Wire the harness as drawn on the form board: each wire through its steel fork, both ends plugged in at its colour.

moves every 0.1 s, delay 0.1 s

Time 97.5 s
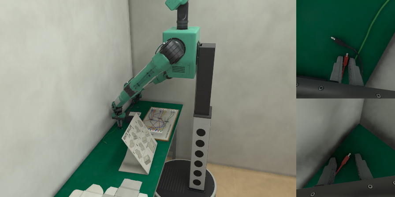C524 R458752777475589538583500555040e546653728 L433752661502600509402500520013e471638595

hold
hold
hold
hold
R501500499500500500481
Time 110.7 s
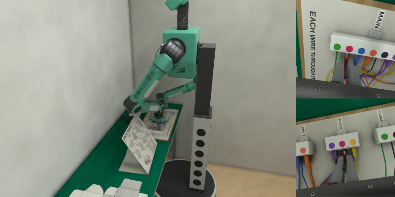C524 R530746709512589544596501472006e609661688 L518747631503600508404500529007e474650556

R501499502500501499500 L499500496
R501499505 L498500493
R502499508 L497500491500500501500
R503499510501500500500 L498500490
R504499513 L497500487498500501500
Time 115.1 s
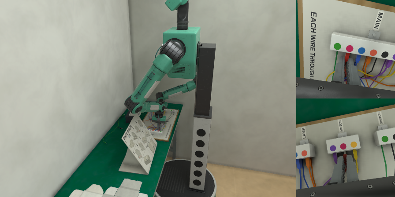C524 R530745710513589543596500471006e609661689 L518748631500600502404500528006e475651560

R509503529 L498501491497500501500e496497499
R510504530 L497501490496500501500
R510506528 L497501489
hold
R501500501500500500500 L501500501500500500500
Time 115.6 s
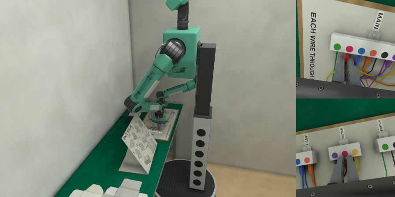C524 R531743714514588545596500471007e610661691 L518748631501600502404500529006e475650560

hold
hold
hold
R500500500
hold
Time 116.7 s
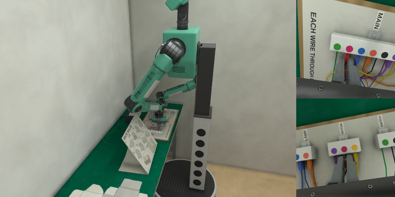C524 R530745711513589543596500472006e609661689 L518748631501600502404500528006e475650560

R500507495
R499508494
R499511492
R499512492
R500511493
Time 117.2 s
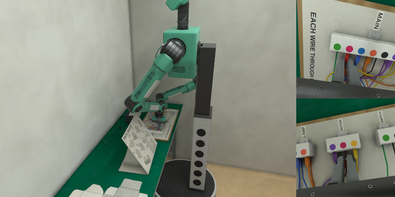C524 R530747709513588546596500472007e607662688 L518748631500600502404500529006e475650560

R500510495
hold
hold
R500508496496500501510
R500507496496500501507
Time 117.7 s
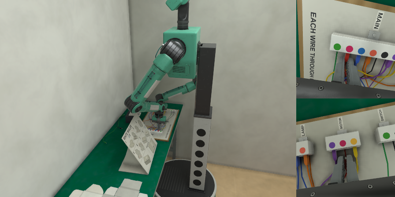C524 R530747709513588546596500472006e607662688 L518748631500600502404500529006e475650560

hold
hold
R501503500
R501503500498500501500
R501503499495500502500
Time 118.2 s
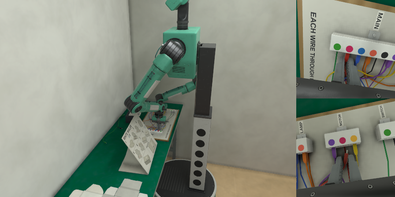C524 R529748708513589543596500472013e607662688 L518748631501600502404500528006e475650560

R501503499490500503500
R501503498485500504500
R501503498483500505500
R500503496482500506500
R500502495482500506500
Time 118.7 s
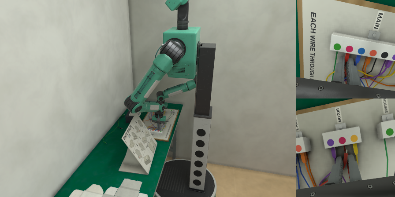C524 R529749707507597522596500471013e612659694 L518748631501600502404500528006e475650560

R500502494484500505500
R500501495487500504500
R500501496492500502500
R500500498
hold
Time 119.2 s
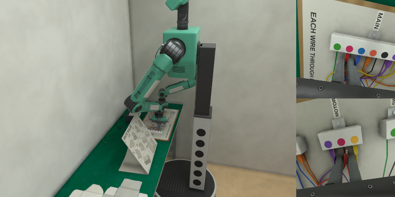C524 R529749706500600499596500471013e613658698 L518748631500600502404500528006e475650560

hold
R501500500501500501500
R502501501
R502503502
R502504502
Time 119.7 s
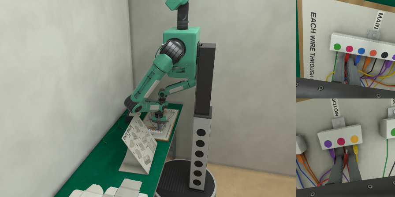C524 R529749706499600500596501471013e614657698 L518748631501600502404500528006e475650560

R502504502500499500487
hold
hold
hold
R499504502501500501500
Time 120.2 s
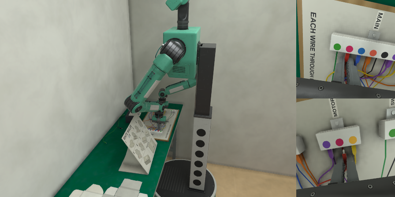C524 R529749705500600499596500472006e614657699 L518748631500600502404500529006e475650560

Re499501495
hold
hold
hold
R499500503
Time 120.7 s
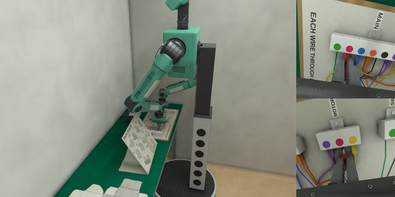C524 R529749705500600500596500472006e614657698 L518748631500600502404500529006e475650560

R500496503
R501493504
R502492504
hold
hold
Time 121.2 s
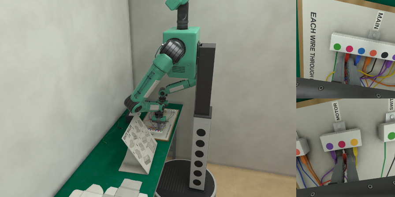C524 R529747707499600500596501472006e615656699 L518748631501600502404500528006e475650560

hold
hold
R501500500504500499500
R501501500508500497500
R501501500513500496500
R501502501515500496500
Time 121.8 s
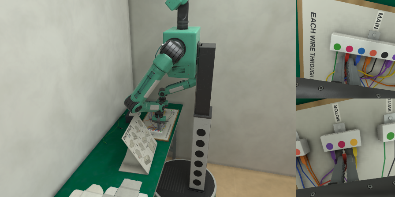C524 R530747708503599511596500472006e614658696 L518748631500600502404500528006e475650560

R502502502513500496500
R502501503510500497500
R502500505506500498500
R502500505
hold
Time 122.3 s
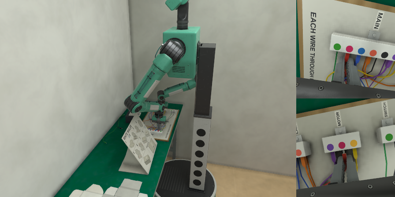C524 R530748709508596526596500472006e611659694 L518748631501600502404500528006e475650560

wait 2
R501499500
R500498498
R500498499
R501499501
R502499503
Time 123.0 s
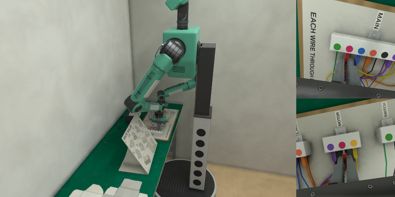C524 R530748709508596526596500472006e611659694 L518748631501600502404500528006e475650560

R502499504
hold
hold
hold
R501500502
R501500501
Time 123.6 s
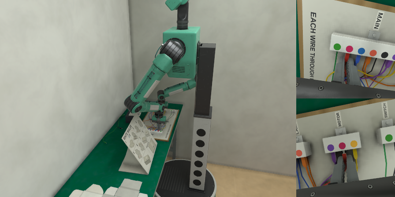C524 R530748709508596525596500472006e612659694 L518748631501600502404500528006e475650560

R500500499
R500500498
R501500500
R501499503
R502499505
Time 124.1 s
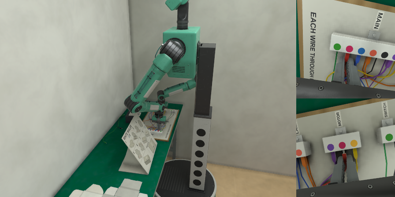C524 R530748709508596526596500472006e611659694 L518748631501600502404500529006e475650560

R502499506
hold
hold
hold
R501499502
R500499500e500501495
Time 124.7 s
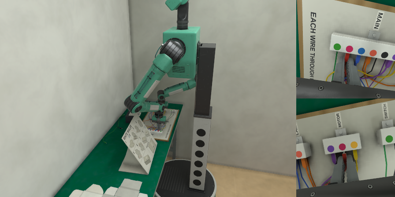C524 R530748710508596525596500472006e612659694 L518748631501600502404500529006e475650560

R500498498
R499498497
R500498498
R501498501
R502499504
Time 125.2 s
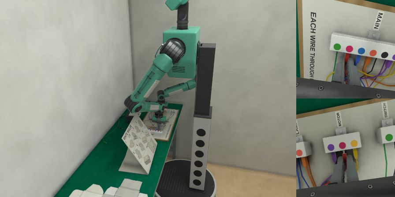C524 R530748709508596526596500472006e611659693 L518748631501600502404500529006e475650560

R503499506
hold
hold
R502499506
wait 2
R502500504
R502501502
R501502500
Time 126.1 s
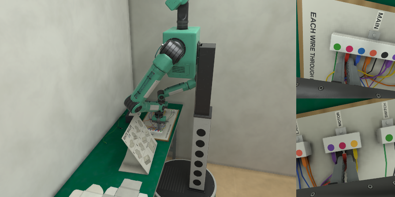C524 R530748709508596525596500472006e612659693 L518748631501600502404500529006e475650560

R500502498
R501501500
R502500503
R503500505
R503500507
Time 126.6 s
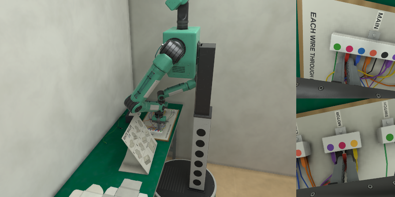C524 R530748709508596525596500472006e611659693 L518748631501600502404500529006e475650560

hold
hold
hold
R502500504
R501498502
R501497499
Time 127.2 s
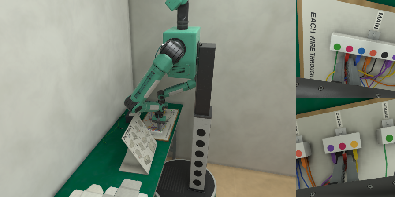C524 R530748710508596525596500472006e611659693 L518748631501600502404500529006e475650560

R500496498
R501497500
R501497503
R502498505
R503498507
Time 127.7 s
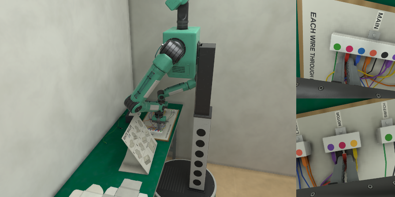C524 R530747709508597525596500472006e612659694 L518748631501600502404500529006e475650560

hold
hold
hold
R502499504
R501500502
R501501502 L500500499499500500500
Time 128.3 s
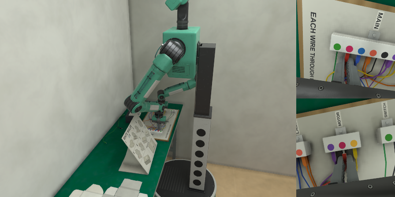C524 R530748709508596525596500472006e612659693 L518748631501600502404500529006e475650560

R502501503502500500500 L500500498
R503500506 L499500496498500501500
R504500509502500499500 L498500494
R504500512 L498500493497500501500
R504499512 L497500491496500501500
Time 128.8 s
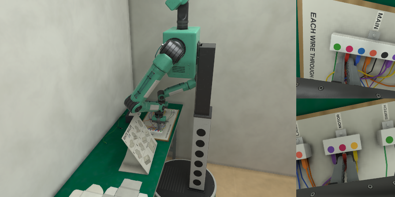C524 R531748711508596526596500472006e612659694 L518748631501600501404500528006e475650560

R504499510
R504499510503500500500
hold
hold
R503499507 L498500493
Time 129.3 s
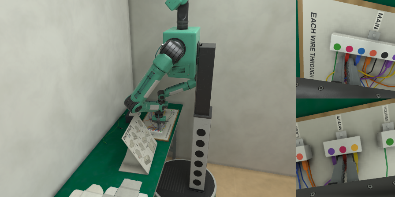C524 R531748711507596526596500472006e612659694 L518748631501600501404501528006e475650560

R502499505 L499500495
R502499502 L499500498
R501499500502500499510 L500499500498500501510
R501499500501500499507 L500499500499500501507
hold
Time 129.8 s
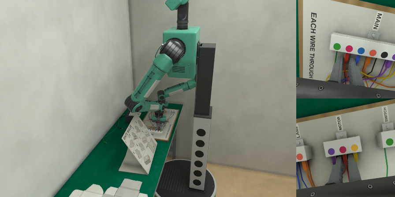C524 R531748711508596528596500472016e611659694 L518748631500600498404500528016e475650562

hold
hold
hold
hold
R500494499 L501494500
